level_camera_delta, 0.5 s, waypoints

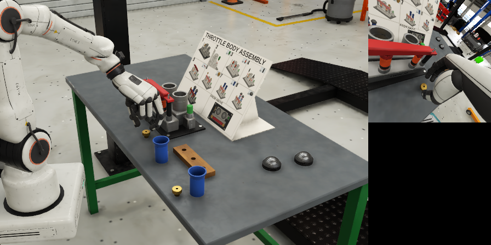R -136 706 1302, 3 100 -1, 94 -4 -33, 40, tips 21 35 177, 34 97 178, 9 97 178, -14 57 94, -30 55 84. Base. Camera 764, 0 48 88, 100 0 0

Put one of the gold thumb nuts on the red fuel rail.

R500529501500500500499t500500500i500500500m500500500r500500500l500500500 B500500500
